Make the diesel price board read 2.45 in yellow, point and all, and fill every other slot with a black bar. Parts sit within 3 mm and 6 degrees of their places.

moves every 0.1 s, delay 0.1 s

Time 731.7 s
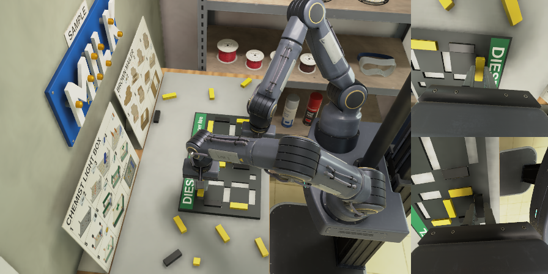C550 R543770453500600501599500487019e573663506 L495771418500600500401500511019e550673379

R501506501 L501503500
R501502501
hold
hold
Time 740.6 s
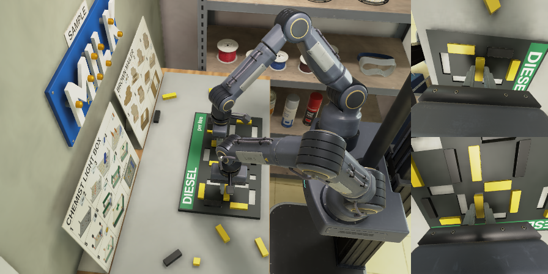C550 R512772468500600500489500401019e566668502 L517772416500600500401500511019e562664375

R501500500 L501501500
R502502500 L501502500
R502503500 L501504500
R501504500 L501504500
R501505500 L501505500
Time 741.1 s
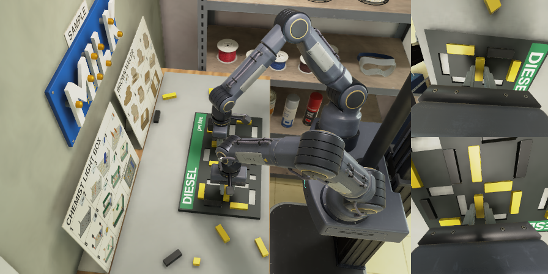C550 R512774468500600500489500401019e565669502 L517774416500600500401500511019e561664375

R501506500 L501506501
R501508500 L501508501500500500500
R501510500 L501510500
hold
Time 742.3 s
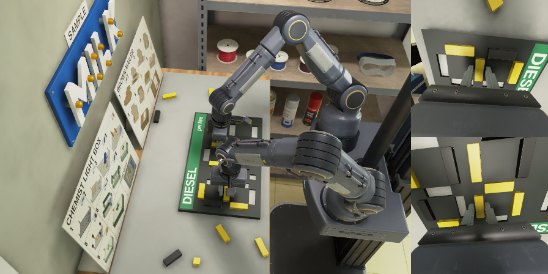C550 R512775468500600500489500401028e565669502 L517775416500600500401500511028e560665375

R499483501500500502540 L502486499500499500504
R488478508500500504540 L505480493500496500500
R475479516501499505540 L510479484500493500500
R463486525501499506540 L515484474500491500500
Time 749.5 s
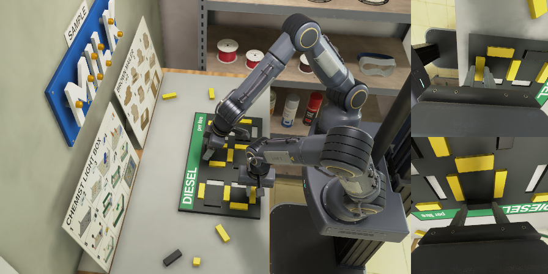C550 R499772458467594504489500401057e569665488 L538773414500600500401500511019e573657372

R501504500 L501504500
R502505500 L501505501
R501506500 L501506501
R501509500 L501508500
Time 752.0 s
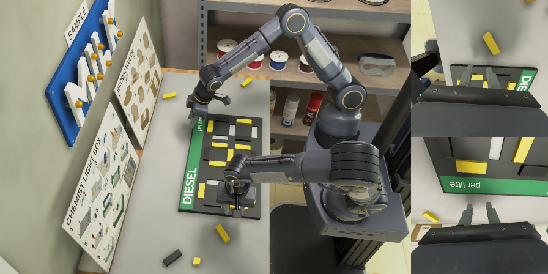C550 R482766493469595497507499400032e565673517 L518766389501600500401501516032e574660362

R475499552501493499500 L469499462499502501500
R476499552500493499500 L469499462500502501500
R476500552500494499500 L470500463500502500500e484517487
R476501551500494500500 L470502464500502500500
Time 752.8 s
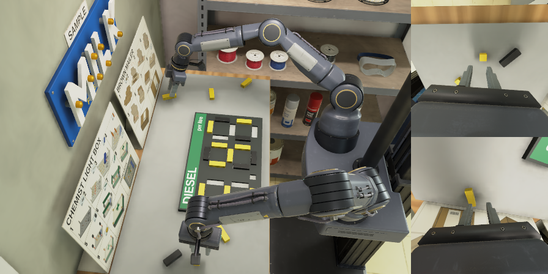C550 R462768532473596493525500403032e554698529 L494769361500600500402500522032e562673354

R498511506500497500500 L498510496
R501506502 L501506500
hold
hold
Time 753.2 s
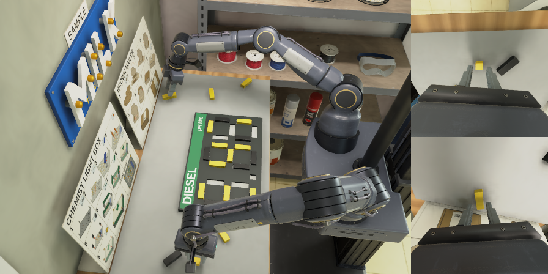C550 R461771535473596492529500404032e553701530 L492772359500600500403500522032e561675353

hold
R500504498 L501503499501494500500
R500508497501501500500 L502508498501489500500
R500511498 L502510499500491500500
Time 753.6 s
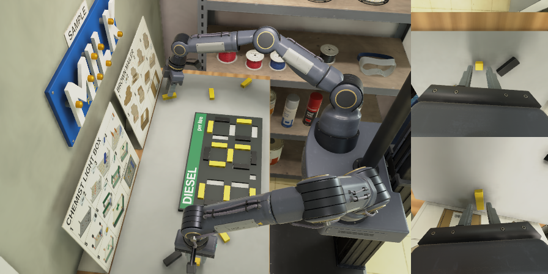C550 R460773535473596492528500404032e553702529 L492774359500600500401500515032e560675353

R501508500 L501509500
R502506501 L501506500
R502503500 L501503500
hold
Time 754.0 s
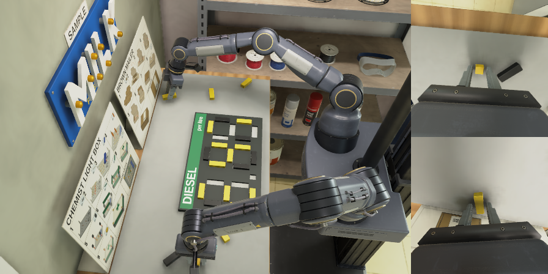C550 R460776535473596493528501404032e552703529 L492777359500600500401500512032e559676353

hold
R501500500500500500478 L501499500500500500478
hold
hold
hold
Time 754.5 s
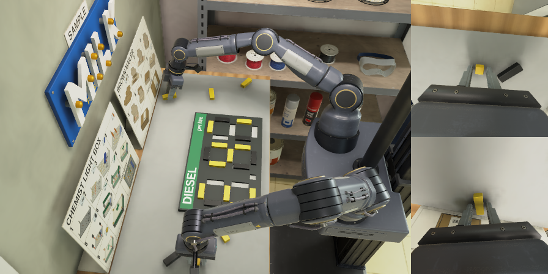C550 R460777535473596493528501404021e552703529 L492777359500600500401500512032e559676353

hold
hold
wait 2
R501491500500499500500 L501492500
R503483499500497500500 L502483502
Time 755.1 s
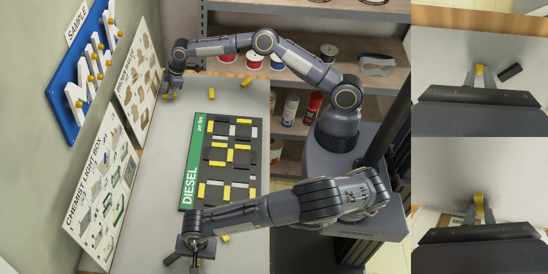C550 R460776535474596493528501404019e552703529 L492777359500600500401500512019e559676353

R509475494500491500500 L507474510
R517473489500486500500 L514472519
R527477481500483500500 L522478531
R536486474499482500500 L527487541
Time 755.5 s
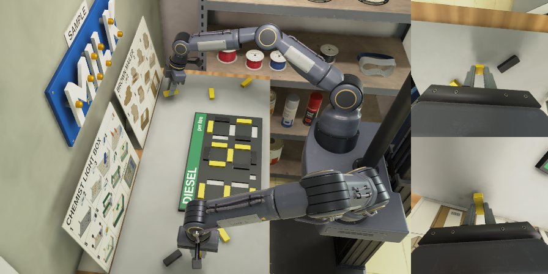C550 R466766530475596489544501410019e558694531 L497766366500600500401500512019e565669356

R541494470499482500500 L530494546
R541498470500482500500e525476511 L531498546
R541499470500482500500 L531499547
R541499470500482500500 L531499546
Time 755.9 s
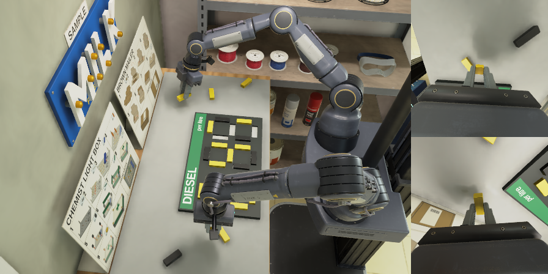C550 R481765519478596483563501423019e569682536 L508765383500600500401500512019e570662362

R541499470500483499500 L531499545501499500500
R542499469500482499500 L532500546
R540499470499483500500 L531500545
R541500470499482500500 L530499546
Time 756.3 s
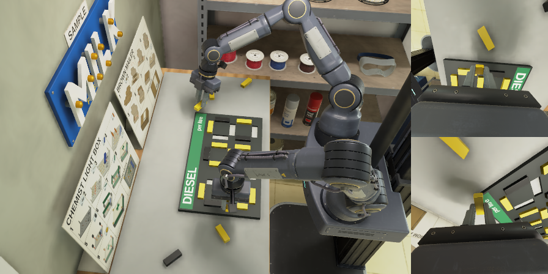C550 R498765507483596478581501441019e578674537 L520765402500600500401500511019e573659367

R540499470500482500500 L530499545
R541500469500482499500 L531500546
R539502471500483499500 L530502544
R535505474500483500500 L527504540
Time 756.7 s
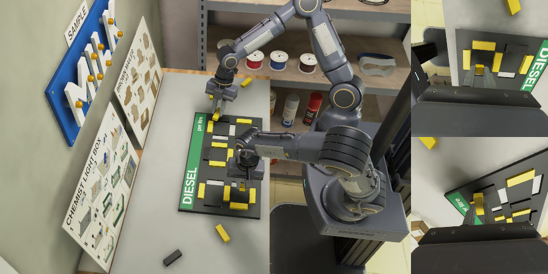C550 R514765495489596475593501463019e584670537 L532765421500600500401500511019e572657375

R528509480500482500500 L522509532
R520513485500483500500 L515514522
R511514492500489500500 L508515512
R503511497500495500500 L503511503
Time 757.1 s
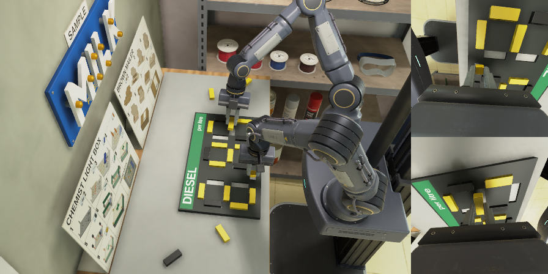C550 R525770487496596473599501488019e583670537 L540770434500600500401500511019e567658382

L502506500500500500500
R501501500
hold
hold
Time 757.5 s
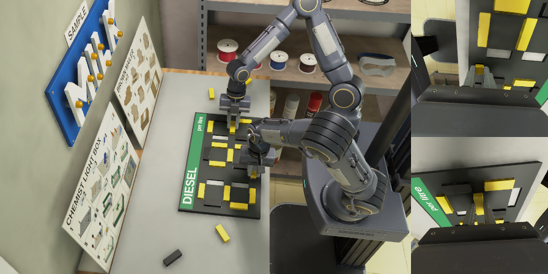C550 R525772487496596473599501489019e582671538 L541772434500600500401500511019e566659383

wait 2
L500499499
R500499499
hold
L501500499
R501499499
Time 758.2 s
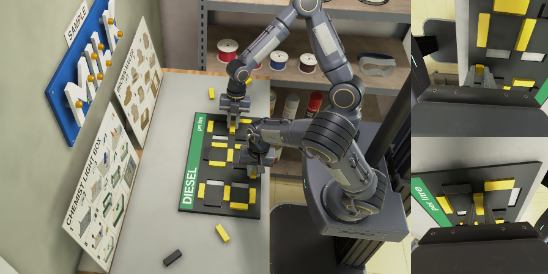C550 R525772487496596473599501489019e582671537 L540772433500600500401500511019e566659383

hold
R501500499 L501500499
R502502500 L501502499
R502503500 L501503499
R501504500 L501504499
R501505500 L502505499
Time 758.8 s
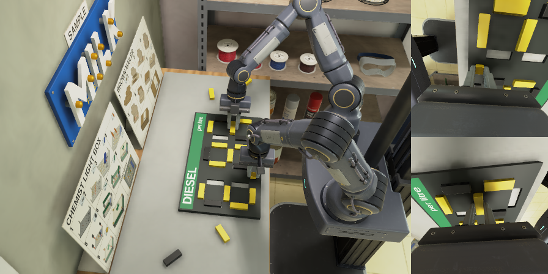C550 R525773487496596473599501489019e581672538 L540773433500600500401500511019e566659383

R501505499 L502506500
R501507499 L501507499
R501509499 L501508499
R501509499 L501508499
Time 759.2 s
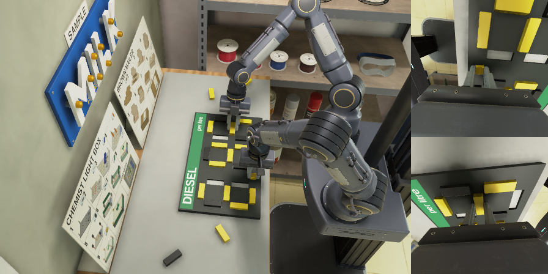C550 R525775487496596473599501489019e580673538 L540775433500600500401500511019e564660384

hold
hold
R501504499500500500510 L501504499500500500510
R501500499500500500509 L501501499500500500509
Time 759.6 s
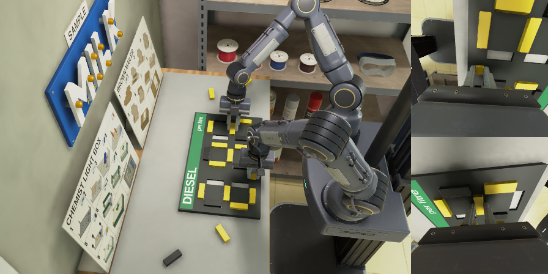C550 R525775487496596473599501489019e580673538 L540775433500600500401500511019e564660385

L501500499
R501499499
L501498500
R501497499 L501496500
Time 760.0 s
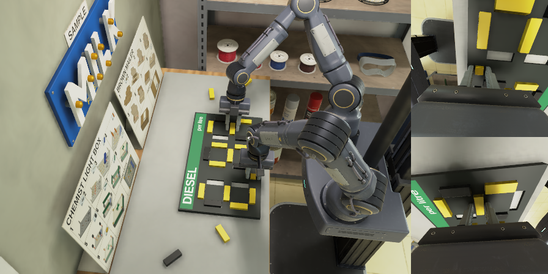C550 R525775487496596473599501489028e581673538 L540775433500600500401500511028e565660384

R501491500 L501490499500499500500
R500484502501499500504 L499483497500497500504
R496480513503498500500 L494479486500492500500
R491480525505497500500 L486480474500488500500
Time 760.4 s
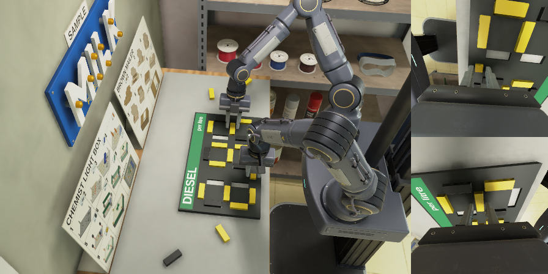C550 R524769489497597474600501490032e583670537 L539769431500600500400500506028e569658381

R487486537506496499500e504503507 L480487461500486500500
R484493545506496499500 L476494454500486500500
R483498550506496499500 L474498451500486500500
R483500551507496500500 L473499450500486500500
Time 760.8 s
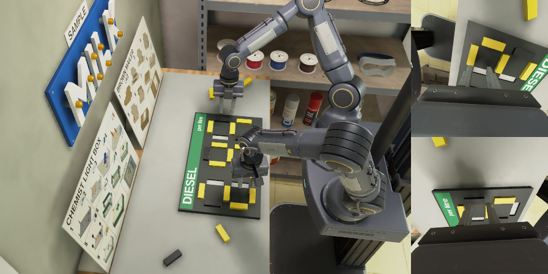C550 R517766507499598482600500496032e584672540 L530766414500600500401500486032e574657372

R482500551507496500500 L473499449500486500500
R483500549506496500500 L474500450500486500500
R484502547506496500500 L476502453499486500500
R485504544507496500500 L477504456499486501500
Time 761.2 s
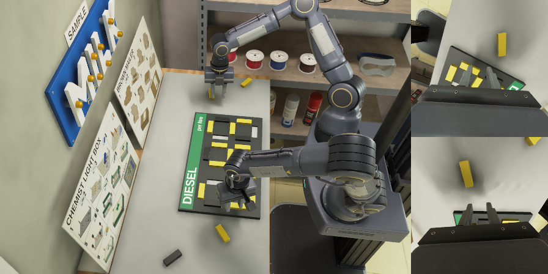C550 R510766527500600491600500502032e581677543 L519766393500600500406500466032e574658366

R488509536507496500500 L481508464500486501500
R492512524506496500500 L487512474500487500500
R496512513504497501500 L493513486500491500500
R499510505503498501500 L498511494500495500500
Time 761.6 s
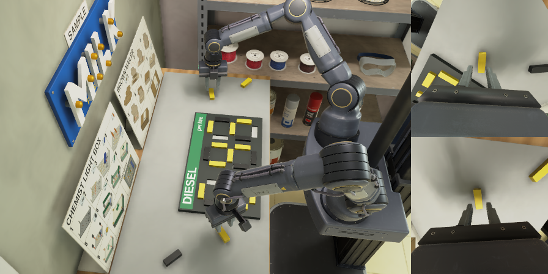C550 R505771539500600499600500508032e578681544 L512770382500600500413500450032e570661364

R501505501 L501506499
hold
hold
R501500499
hold
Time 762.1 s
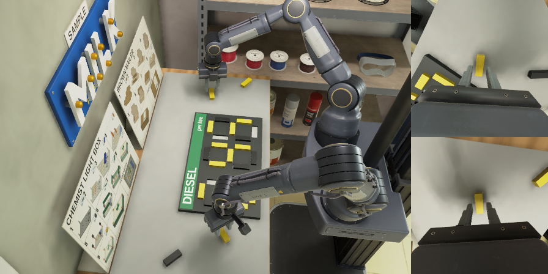C550 R505772539500600500600500508032e577682544 L512772382500600500414500449032e569662364

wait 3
L502500500
hold
L501499500
hold
R500502500500501500500 L500502500
R500506500 L501507499499499500500
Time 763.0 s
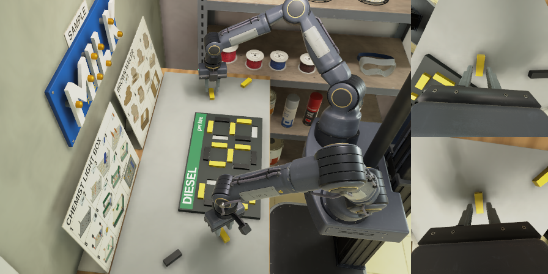C550 R505772539500600500600500508032e577682544 L512772382500600500414500449032e569662364

R500509500500501500500 L501510498
R501509499500501500500 L501509499
R501508499 L500507499
R501505500 L501505499
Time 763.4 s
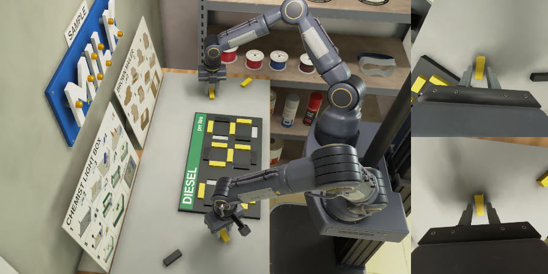C550 R505776539500600500600500507032e576683545 L512776381500600500415500448032e567663365

R501502500
L501500500
hold
R501499499500500500478 L500500500500500501478
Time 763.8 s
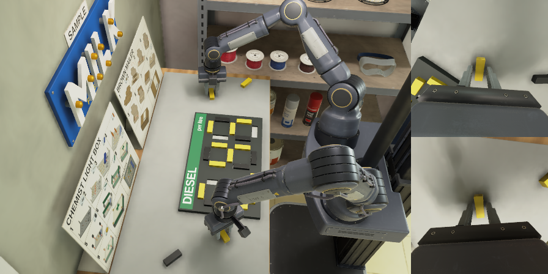C550 R505777539500600500600500506032e576684545 L512777381500600499415500448032e566664365

hold
L501499500
R501499500
hold
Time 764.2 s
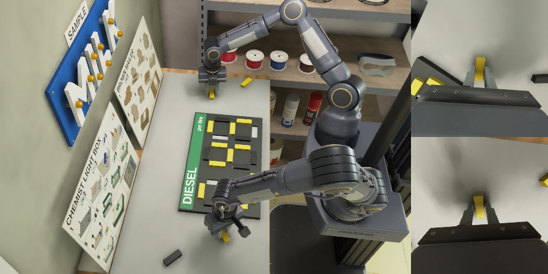C550 R505777539500600500600500506019e576684545 L512777381499600499415499448019e567664365

hold
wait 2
R501491500 L501494499
R502482498500501500500 L501487500500499500500
R508474490500502500500 L501479505500493500500
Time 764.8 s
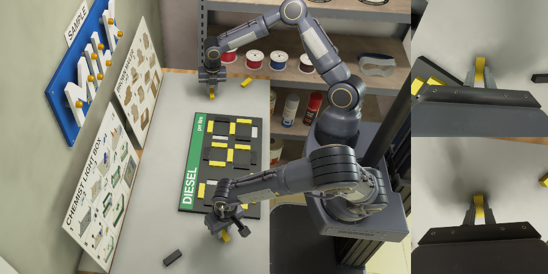C550 R505775539500600500600500506019e577682544 L512776381499600499415499448019e568663365

R515472481500503500500 L500475512500486500500
R524479470500503500500e517479493 L499477523500482500500
R530488461500503500500 L497484532500482500500
R534495456500503500500 L497491539500482500500
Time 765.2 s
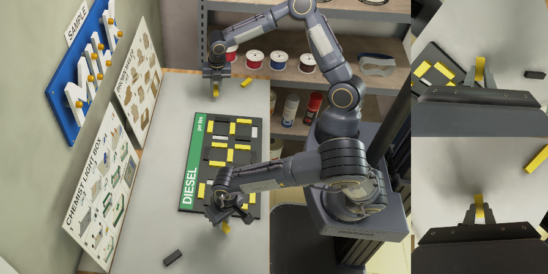C550 R512766530500600500600500502019e584673541 L512767388500600499427499432019e570660369

R535497454500503500500 L497495541500481500500
R534499455499503499500 L497498540501481500500
R535500454499504499500 L496499542501481500500
R534500455500504500500 L497500541500482500500
